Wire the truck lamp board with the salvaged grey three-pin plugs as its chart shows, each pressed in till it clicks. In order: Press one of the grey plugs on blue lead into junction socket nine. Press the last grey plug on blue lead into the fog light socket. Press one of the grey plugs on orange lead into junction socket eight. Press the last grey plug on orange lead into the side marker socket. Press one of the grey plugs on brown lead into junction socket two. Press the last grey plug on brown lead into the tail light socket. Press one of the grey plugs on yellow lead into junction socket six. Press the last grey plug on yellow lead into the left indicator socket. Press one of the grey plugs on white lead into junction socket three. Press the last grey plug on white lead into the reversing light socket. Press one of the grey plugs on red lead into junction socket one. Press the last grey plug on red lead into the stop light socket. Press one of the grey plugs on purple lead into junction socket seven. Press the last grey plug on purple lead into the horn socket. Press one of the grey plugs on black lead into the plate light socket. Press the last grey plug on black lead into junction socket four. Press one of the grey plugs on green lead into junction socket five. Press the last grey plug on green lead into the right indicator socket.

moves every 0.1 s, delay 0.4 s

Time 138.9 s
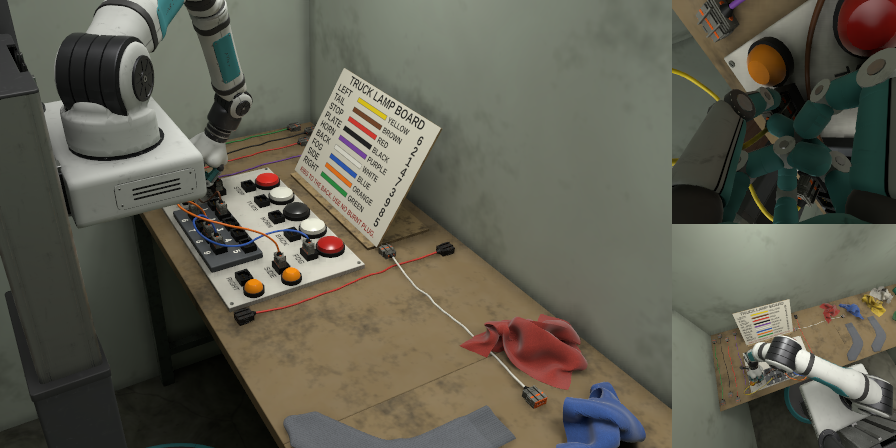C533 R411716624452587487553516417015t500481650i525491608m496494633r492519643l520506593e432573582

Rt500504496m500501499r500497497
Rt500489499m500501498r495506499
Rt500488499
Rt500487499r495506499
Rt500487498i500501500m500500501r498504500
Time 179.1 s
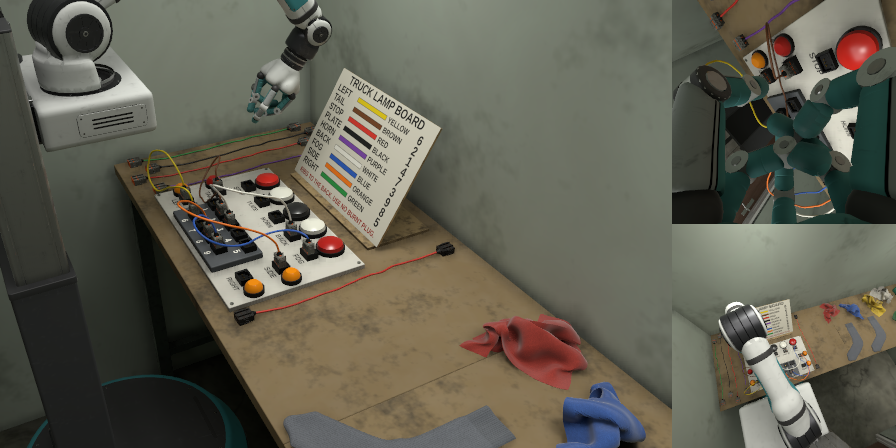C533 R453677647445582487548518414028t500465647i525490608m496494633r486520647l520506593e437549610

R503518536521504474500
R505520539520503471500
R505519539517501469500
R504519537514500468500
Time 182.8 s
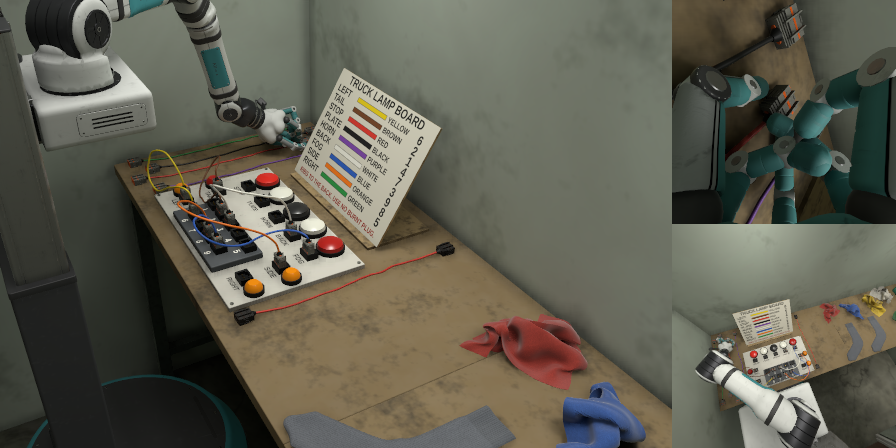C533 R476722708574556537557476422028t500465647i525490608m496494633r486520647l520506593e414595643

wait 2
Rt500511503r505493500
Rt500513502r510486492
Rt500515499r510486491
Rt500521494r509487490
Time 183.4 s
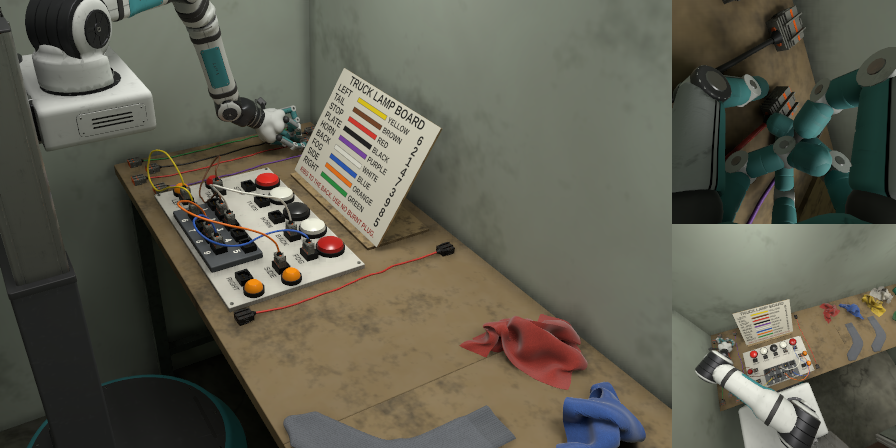C533 R476722708574556537557476422028t500465647i525490608m496494633r486520647l520506593e413595643

Rt500523492r507486490
Rt500523492m500501500r505484490
Rt500525489
hold
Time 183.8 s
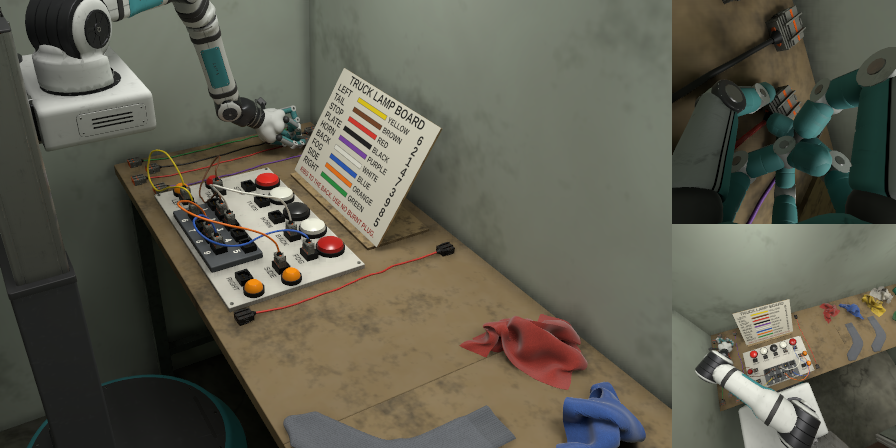C533 R476722708574556537557476422016t500474650i525490608m496494633r493513643l520506593e413595643

Rt500522489r505480488
Rr506479487
hold
hold
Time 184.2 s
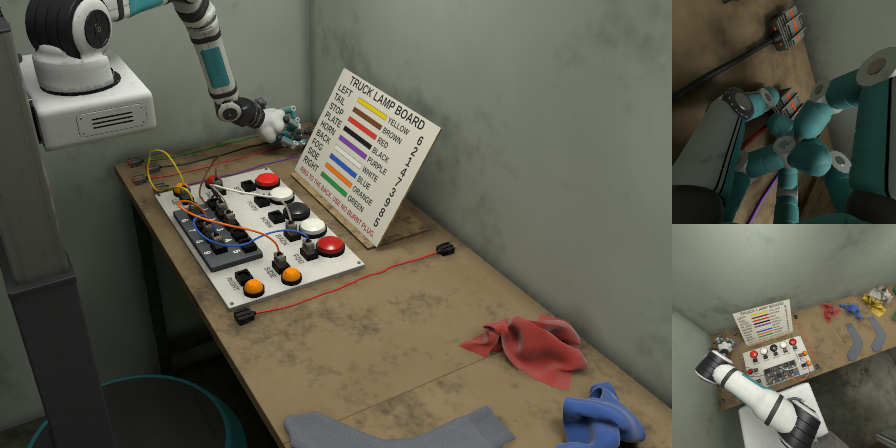C533 R476722708574556537557476422015t500480651i525490608m496494633r494518644l520506593e413595643

R500483499
R500466499
R500451498500500502500
R499442497501499505500
R500435497502497509500
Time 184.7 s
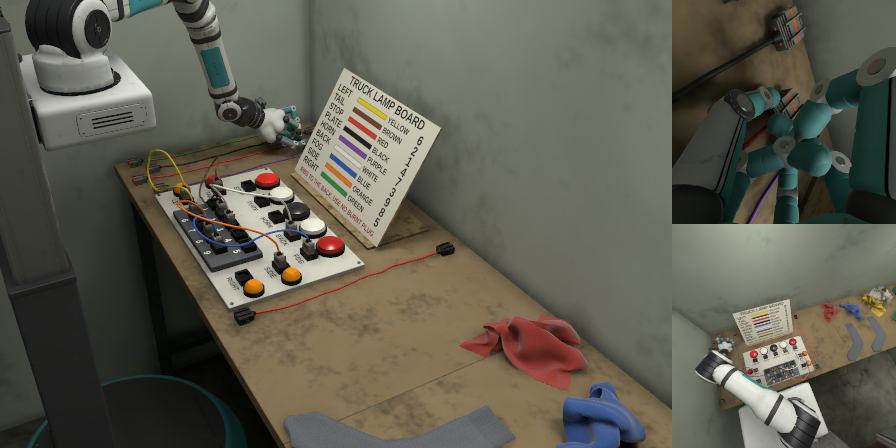C533 R476719708574556537557476422015t500480651i525490608m496495633r493518644l520506593e413593643

R500434496503495512500
R500432496504495512500
R500432496505495511500
R500431497505495510500
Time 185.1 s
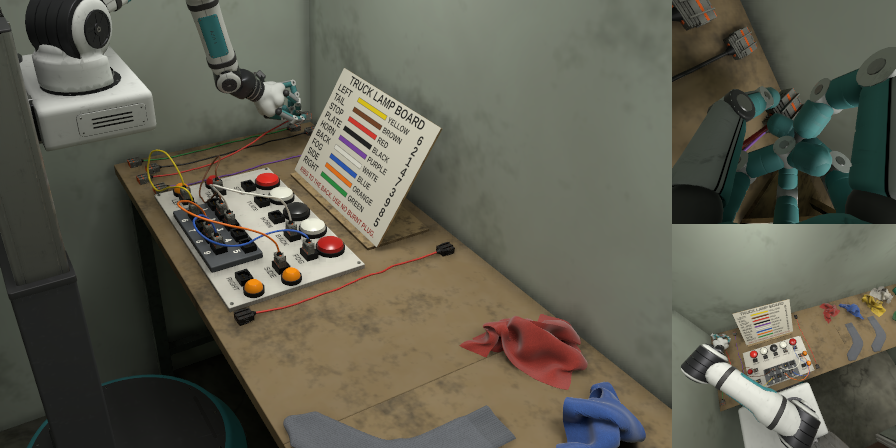C533 R476696708569561539561481423015t500480651i525490608m496495633r493518644l520506593e414568638

R499432495505494509500
R494436487503493511500
R488445475500493513500
R480471461495493515500
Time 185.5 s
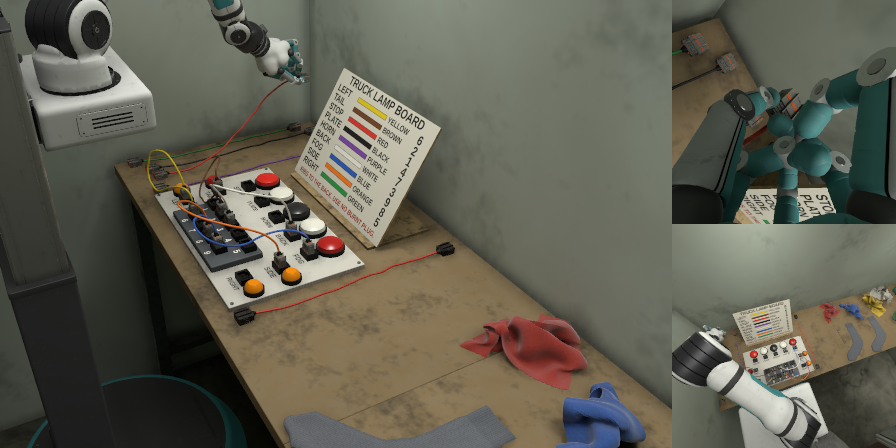C533 R475670707557567548568495426015t500480651i525490608m496495633r494518644l520506593e414547626

R473500450490494517500
R471517446488495517500
R471524445486497516500
R471526446485497516500
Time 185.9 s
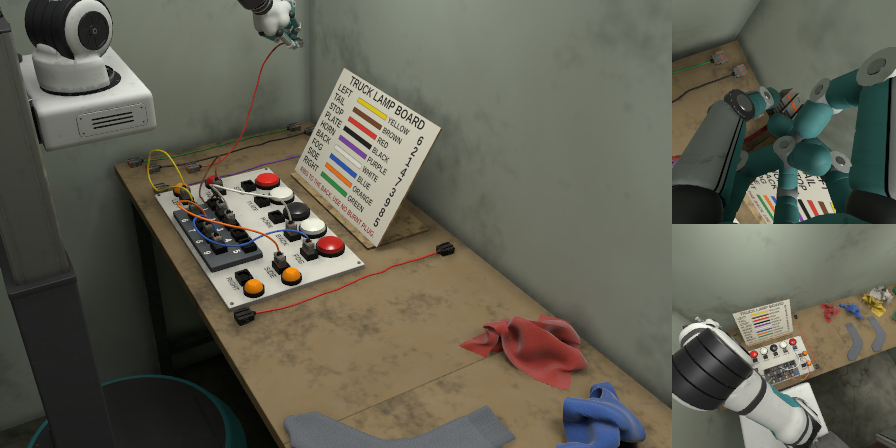C533 R470645697537576553575510434014t500480651i525490608m496495633r494518644l520506593e409524603

R472527446485498517500
R474528445484499518500
R477530445482499519500
R481533445482500519500
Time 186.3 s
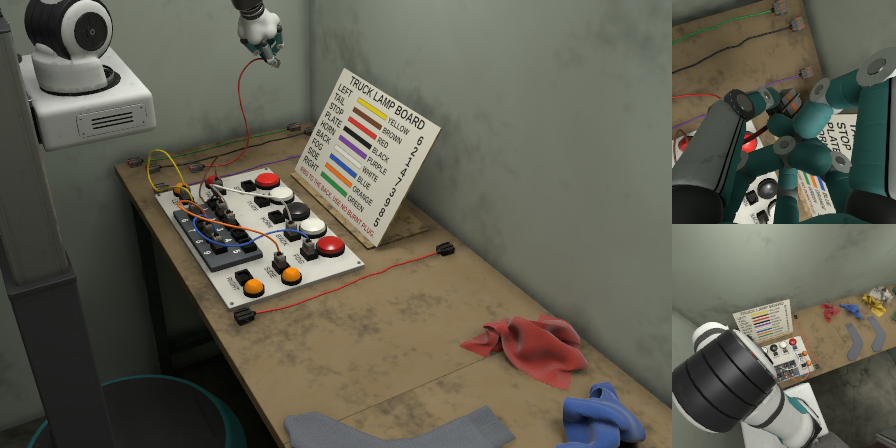C533 R458653677517590541575515436014t500480651i525490608m496495633r494518644l520506593e408520597

R486536445482502519500
R490538444482504520500
R493539445481505520500
R495541447481505521500
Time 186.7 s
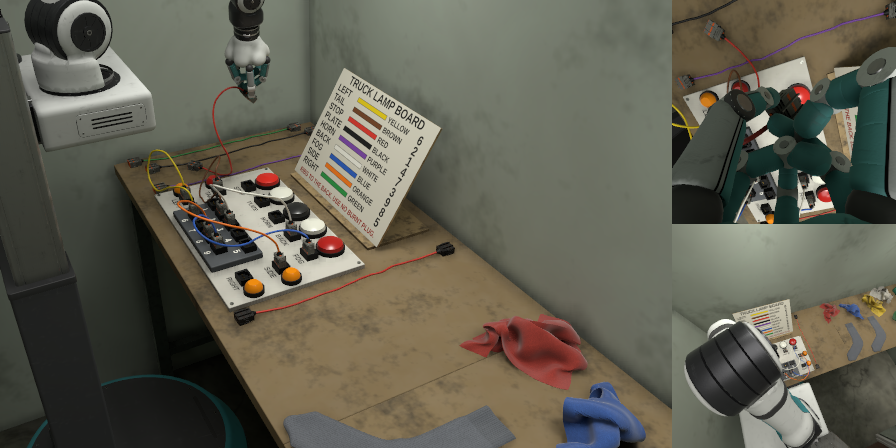C533 R446666654491598518572519433014t500480651i525490608m496495633r494518644l520506593e412521596

R495544449482504521500
R491546460488503514500
R486545472494503506500
R480532480
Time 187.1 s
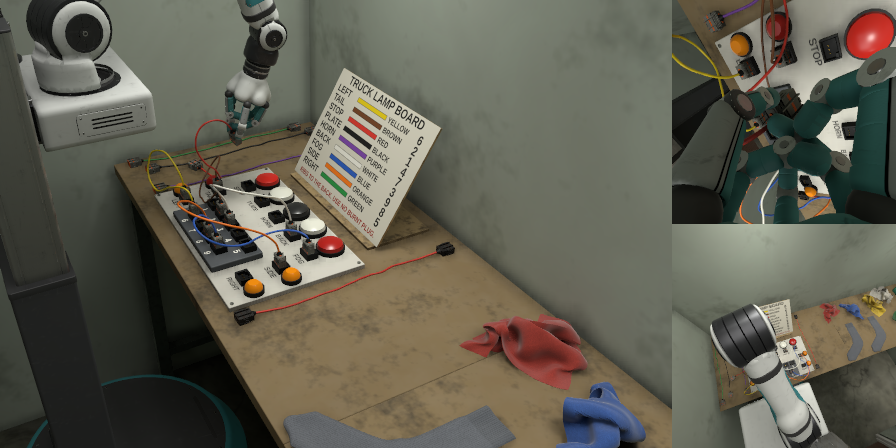C533 R442683629462592494562520424014t500480651i525490608m496495633r494518644l520506593e427532601

R476517484
R483506491
hold
hold
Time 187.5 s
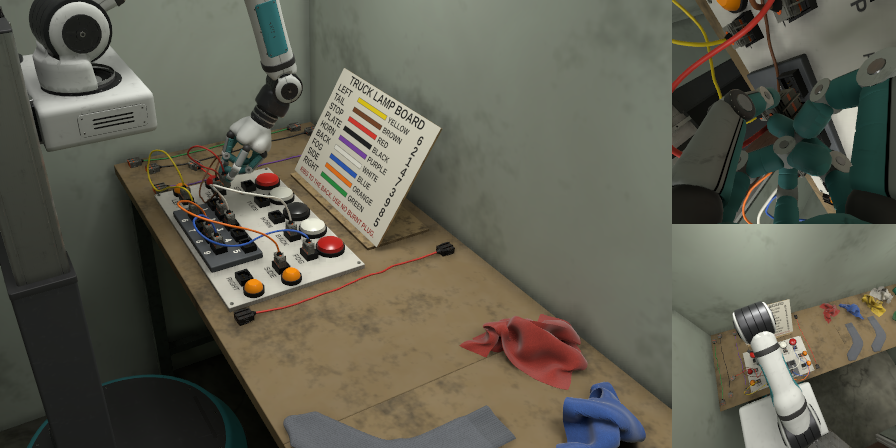C533 R436702614445582483554519418014t500480651i525490608m496495633r494518644l520506593e444553605

hold
R504500500502501500500
R507502501503502500500
R506505501502501500500
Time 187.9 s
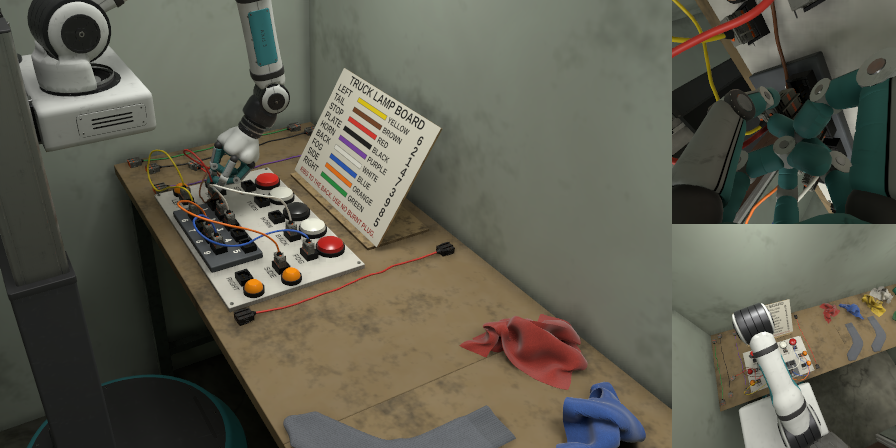C533 R431705611446582483554518418014t500480651i525490608m496495633r494518644l520506593e445555606

R503507500501500500500
R499504498
R495501496
R494499496
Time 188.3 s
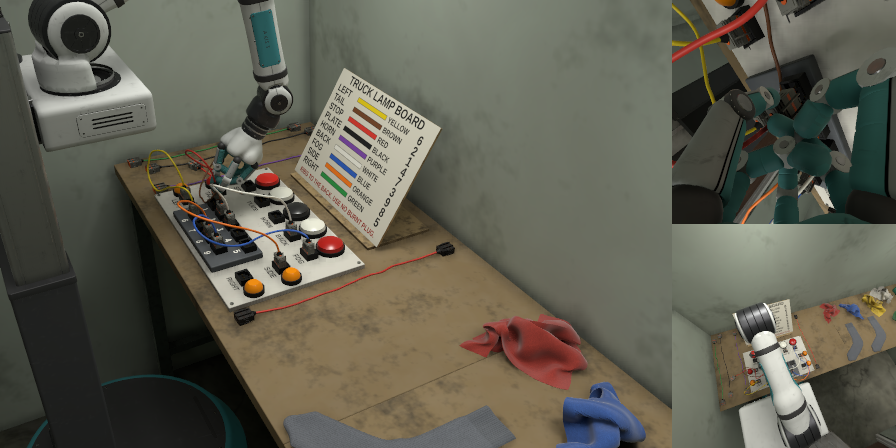C533 R433706611445583486553520417014t500480651i525490608m496495633r494518644l520506593e446555605

R494499496
hold
R498500498
R499502498
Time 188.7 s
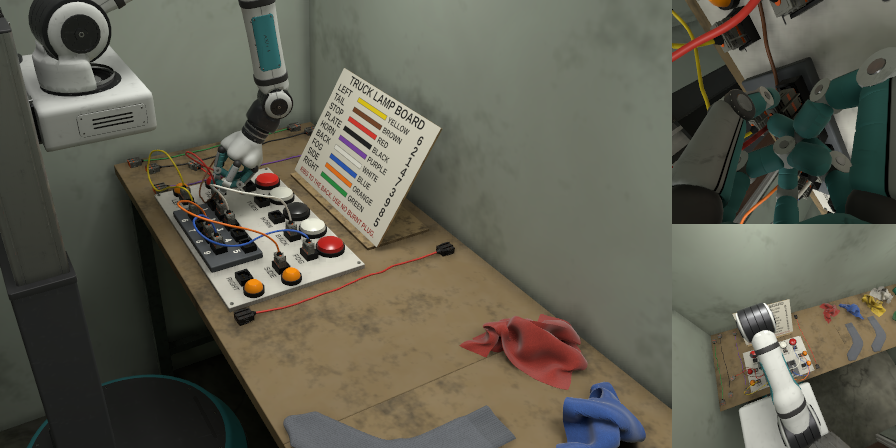C533 R432708611445583486553521418014t500480651i525490608m496495633r494518644l520506593e447557606

R499504498501500500500
R500505498503500501500
R500505498504501502500
R499505500498501499500
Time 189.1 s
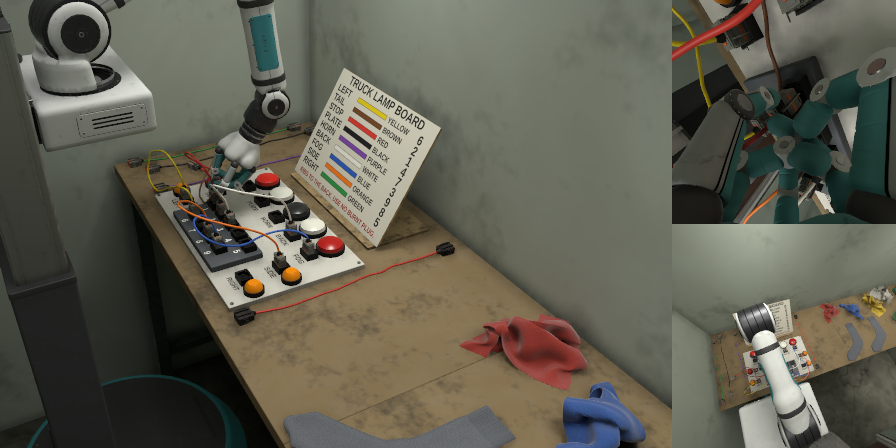C533 R431708610446583486553521418014t500480651i525490608m496495633r494518644l520506593e447557606

R497505501493500496500
R498506499500500499500
R500506496508500503500
R499506497501500500500
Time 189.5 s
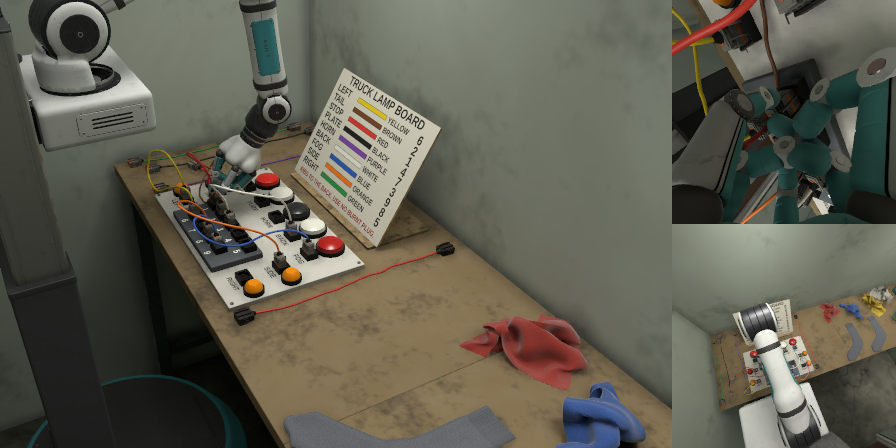C533 R431710610444582488552524418014t500480651i525490608m496495633r493518644l520506593e448559605

R497506501493500496500
R498506499500500499500
R500506495509501503500
R499506497502501500500
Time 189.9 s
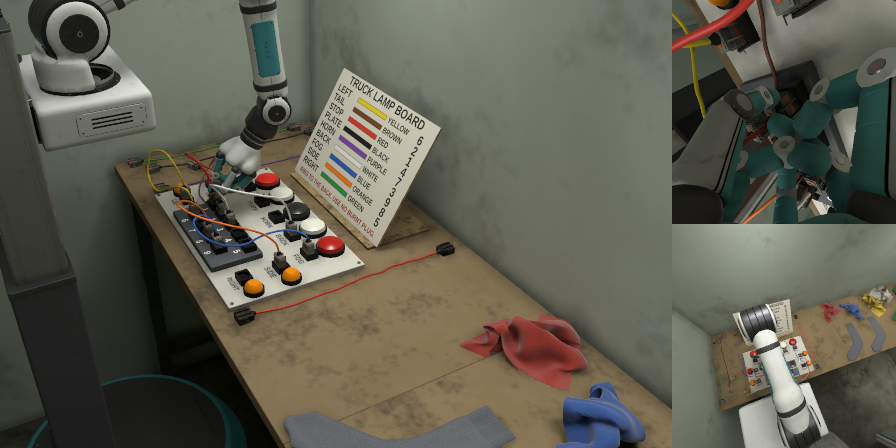C533 R431710610444582488552524418015t500479651i525490608m496495633r492516643l520506593e448559605

R496506500492500495500
R496506500496500497500
R498506498504501501500m500500501
Rm501500502
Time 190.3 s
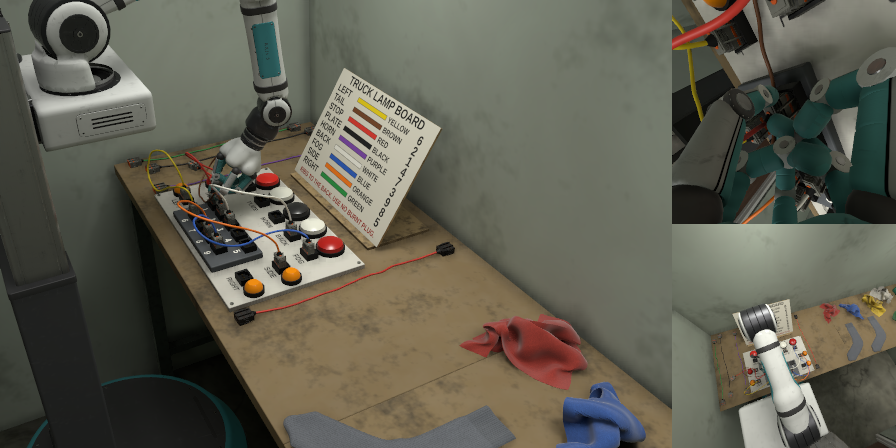C533 R431711610445582487552522418015t500477652i525490608m496495633r491515643l520506593e448560606

R498506497502500500500
hold
Rm501501501
R498505498
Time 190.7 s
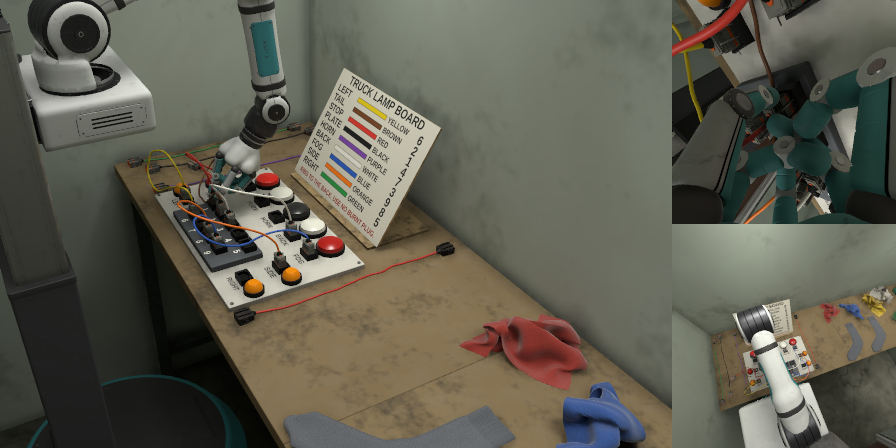C533 R431711610446583485553520417015t500479651i525490608m496494633r491516643l520506593e447560607

R498502498
R498499497m501501500
R498497497
R498496498
Rr506479488
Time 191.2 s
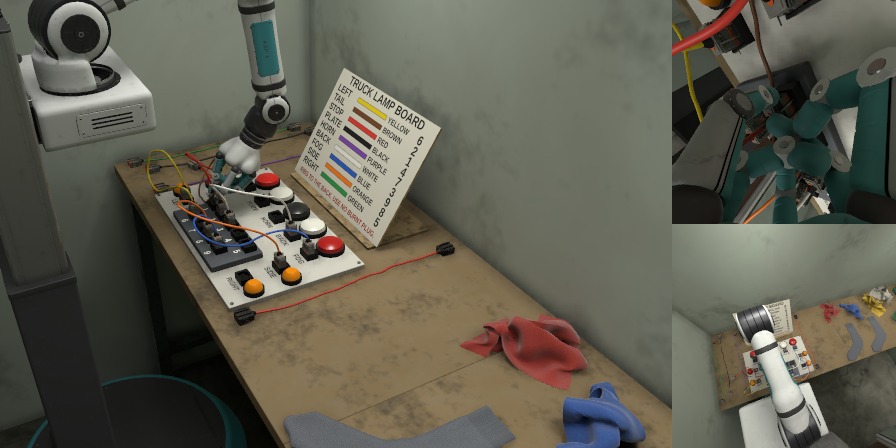C533 R431711610446583485553520418015t500479651i525490608m496494633r491517643l520506593e447560607

hold
Rr505478487
hold
Rt500505496r499498498
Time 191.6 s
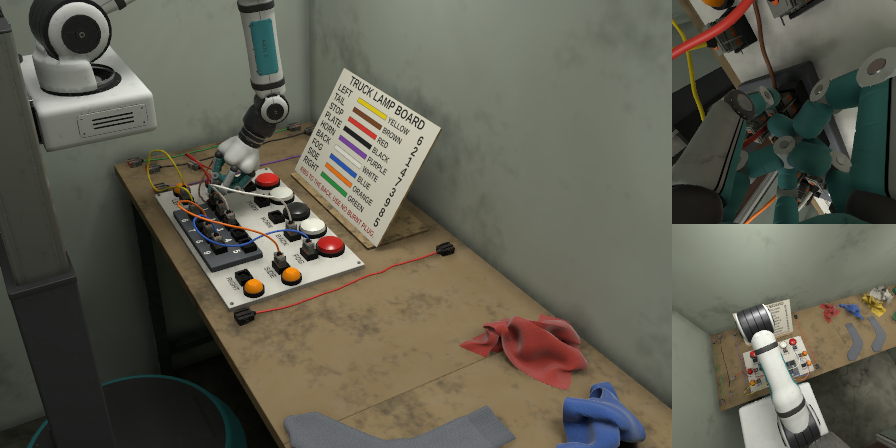C533 R431711610446583486553520418015t500480651i525490608m496495633r493518644l520506593e447559607

Rt500489499r495507499
Rt500488499
R500498498t500487499r494506499
Rt500487498r492507502
Rt500487498r491507505
Rt500488499r494502504
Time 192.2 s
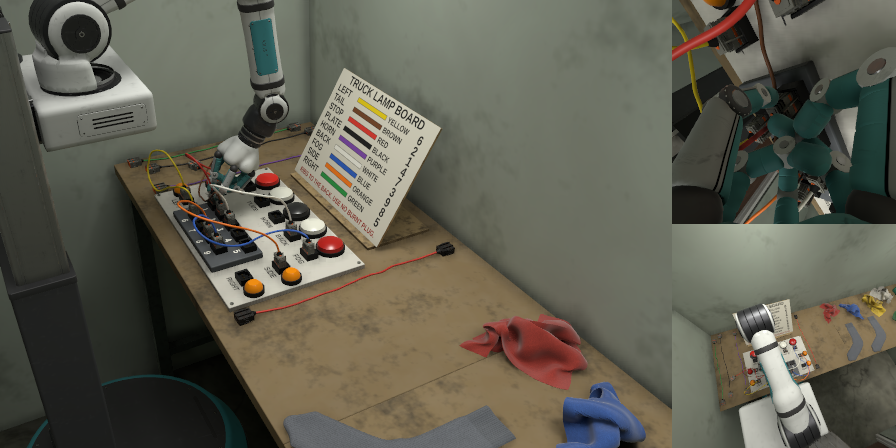C533 R431710610446583486553521418019t500476650i525490608m496495633r493520642l520506593e447559607

Rr497499503
Rr501496502
Rr503496501
Rr504497501
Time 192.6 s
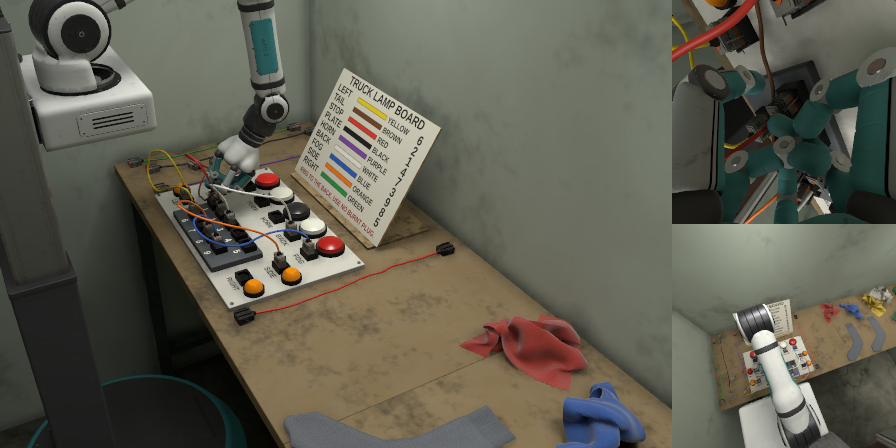C533 R431710610446583486553521418032t500459648i525490608m496495633r489522642l520506593e447559606

Rt500502500r501500500
Rr499502500
Rr497504499
Rr496505499
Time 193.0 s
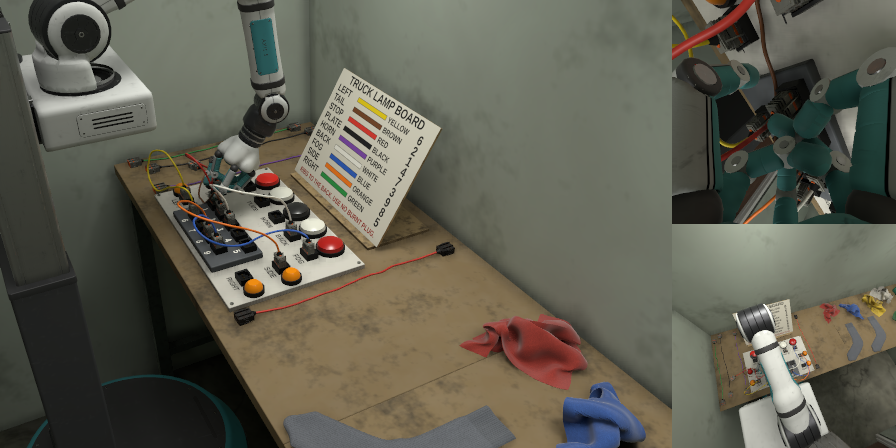C533 R431710610446583486553521418033t500453648i525490608m496495633r492519644l520506593e447559606

R500500499r495506499
R500501498r495506500
Rr496506502
Rr499505504
Rr503501503
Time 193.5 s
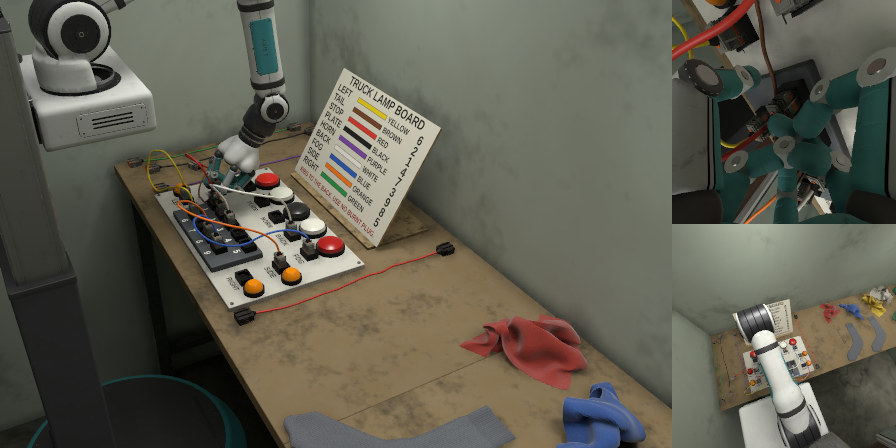C533 R431710610446583486553521418033t500455648i525490608m496495633r491520643l520506593e447559606

R499500498r505499502
R500495499r506499501
R502485499502500500500r505501502
R507473500r500501501
R515461503t500503500r496500501
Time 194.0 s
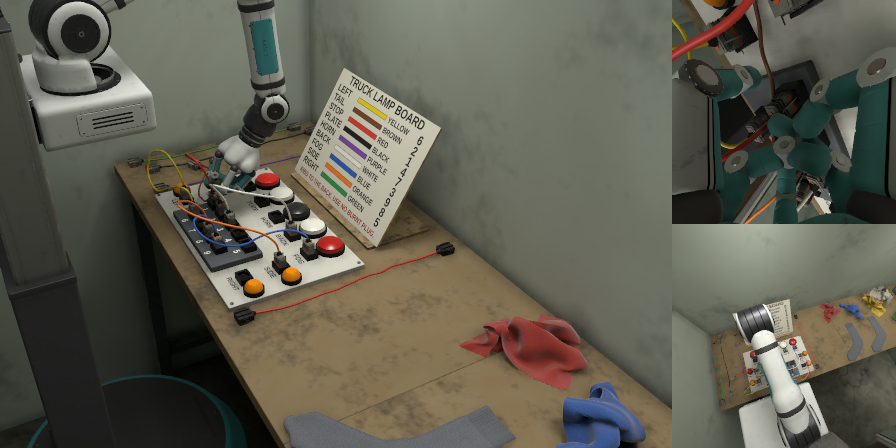C533 R431710610446583486553520418033t500455648i525490608m496495633r490520643l520506593e447559606

R522454505t500507499r494498501
R527449506500501501500t500508499r494498501
R530447506t500506499
R532446507499500502500
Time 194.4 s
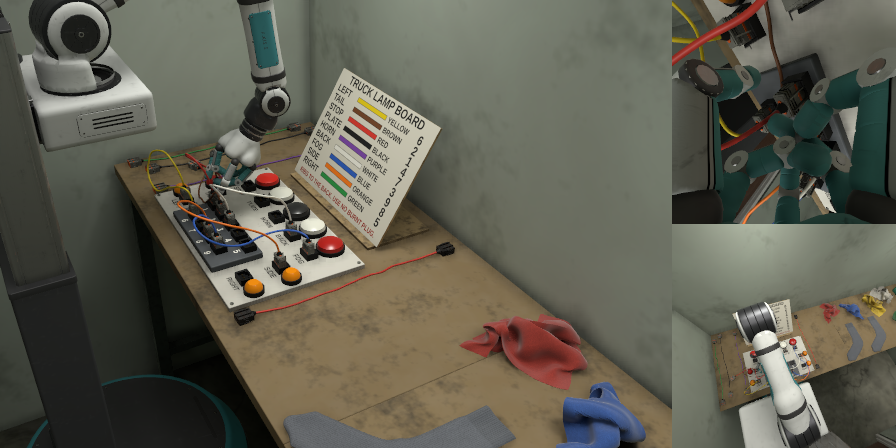C533 R433702611446583487553522418032t500455648i525490608m496495633r494521645l520506593e444550602

R528452510498495499500t500502500
R520461514498487494500
R509475517500480489500t500501500r499500501
R498490517502473483500
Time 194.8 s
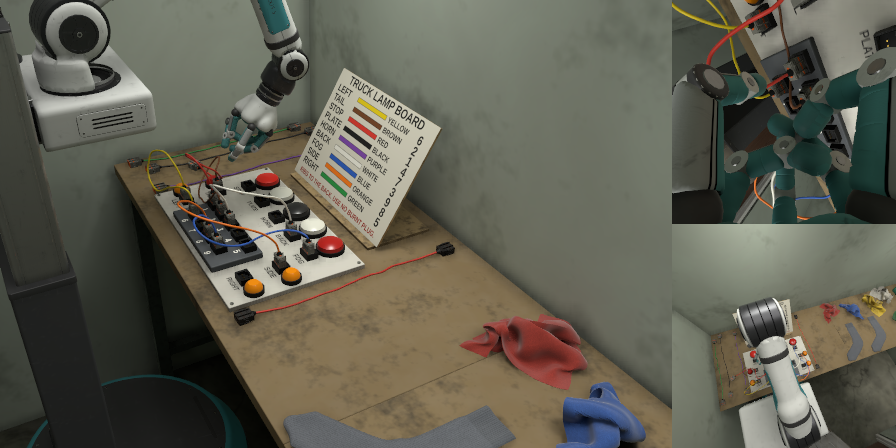C533 R444683613446583488552522417028t500463647i525490608m496495633r488518646l520506593e439539596

R489503516504469481500
R483511517506467483500
R481516518507465485500
R480517518509465487500
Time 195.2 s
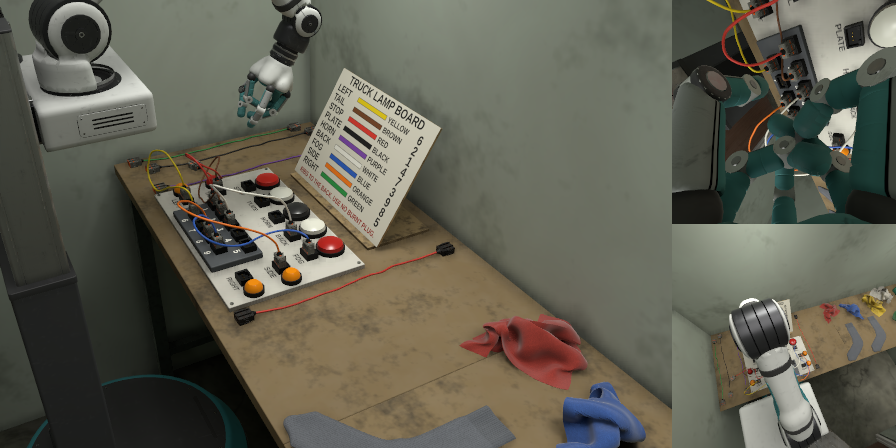C533 R453666620460589476571514431027t500465647i525490608m496495633r487519647l520506593e426529597

R480516517511465490500
R481515515513465492500
R482514513515469495500
R484513512514475498500
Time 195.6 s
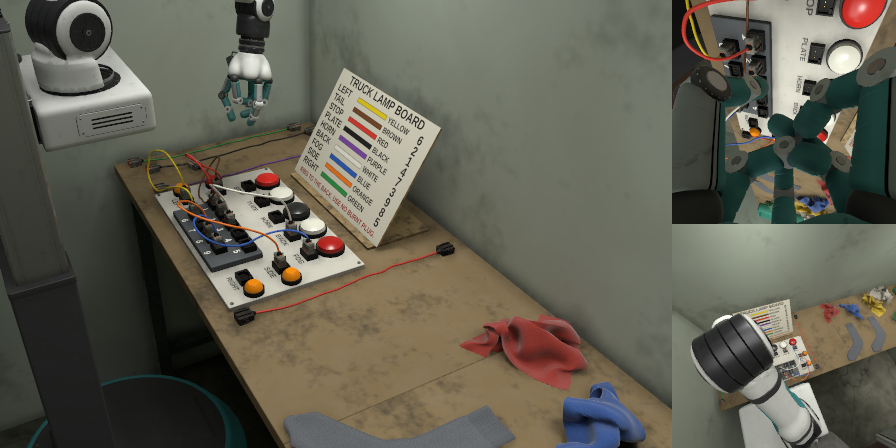C533 R448671627494596473595498470027t500465647i525490608m496495633r487519647l520506593e416526601

R487512511513479500500
R488512511512481501500
R490512510513483503500
R489513509514484506500
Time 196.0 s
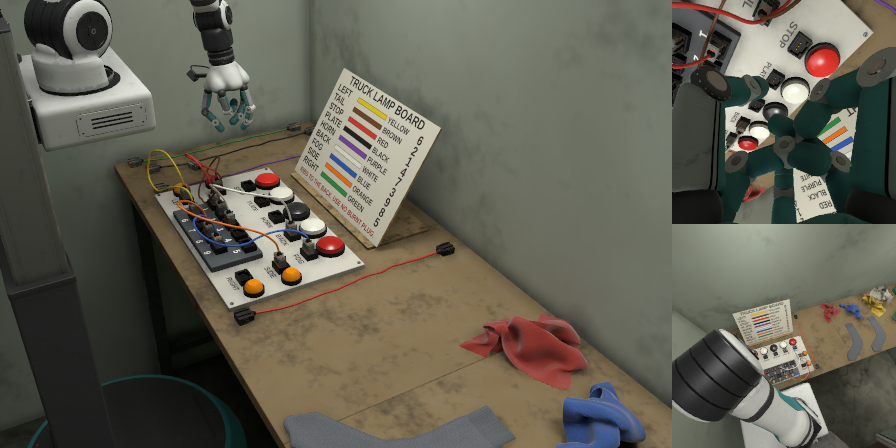C533 R440678636515599494597486520027t500465647i525490608m496495633r487518647l520506593e408524603

R489513509514484507500
R488517513516483510500
R486524519521481515500
R485528519524480518500
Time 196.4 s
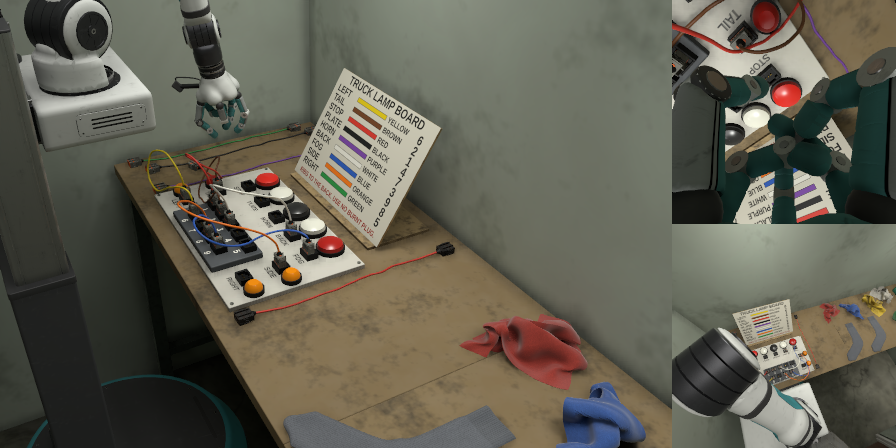C533 R435684642512598517587482545027t500465647i525490608m496495633r487518647l520506593e410525605

R488528516524482519500
R490527514522485518500
R490528513520486516500
R490529512517488513500
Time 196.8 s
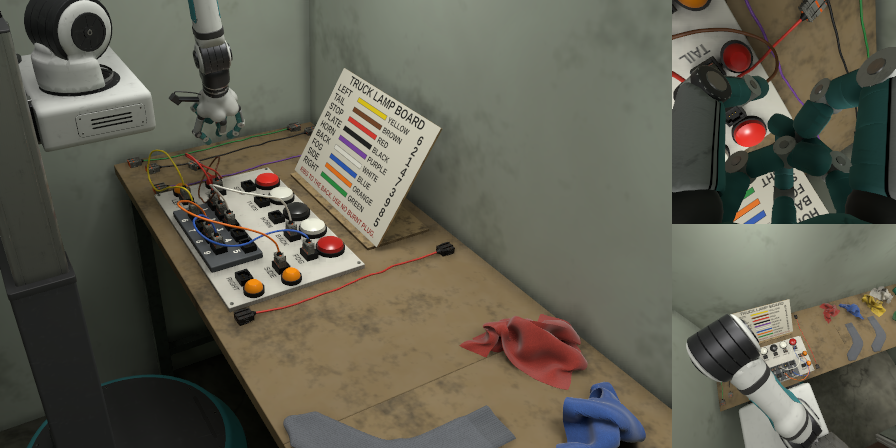C533 R428692649489590541576481562027t500465647i525490608m496495633r487518647l520506593e423535609

R491529511509494507500
R492524509
R495512505
R499503500501500499500
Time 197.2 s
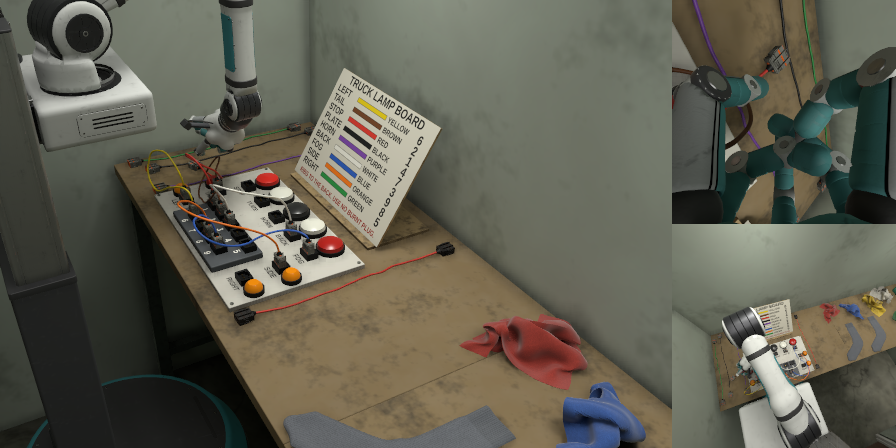C533 R421705658452563561563477574027t500465647i525490608m496495633r487518647l520506593e445567614

R501500498
hold
hold
Rr499501500
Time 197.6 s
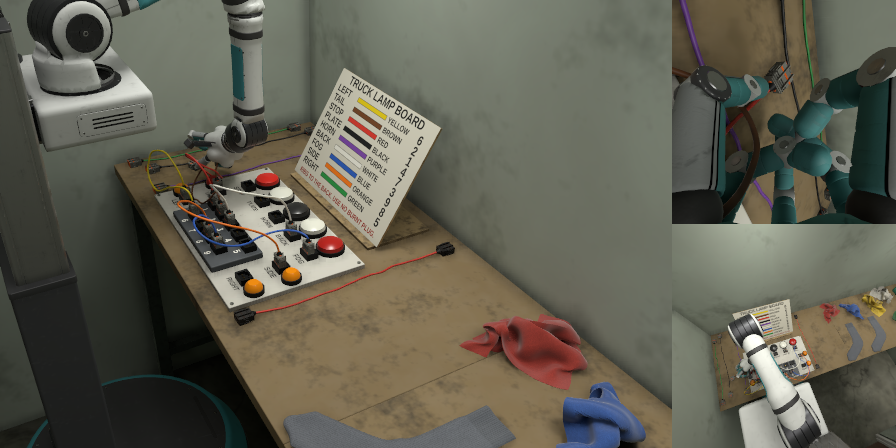C533 R418713662447558562562476575027t500465647i525490608m496495633r487518647l520506593e446575618

hold
hold
hold
hold
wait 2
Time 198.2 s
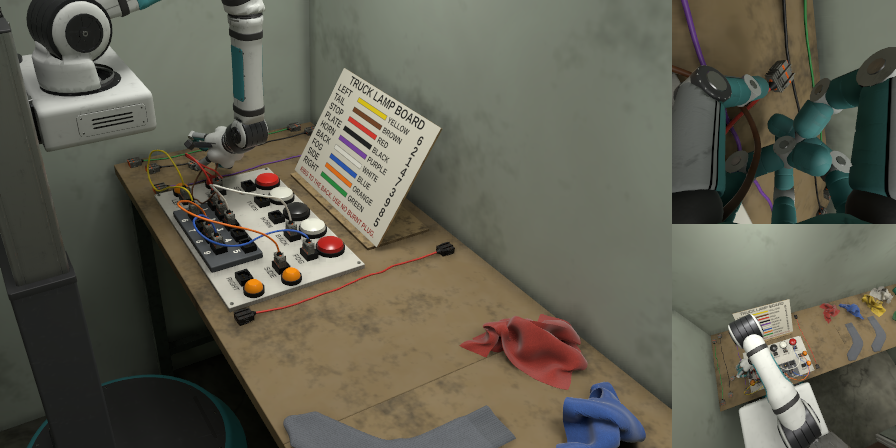C533 R418713662448558562561475575028t500465647i525490608m496495633r486519647l520506593e446575617

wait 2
R494501505500499501500
R488504511500498501500
R486506514501498501500
R486506514501498501500
R487508512500498501500
R489510510500498501500
R493513505
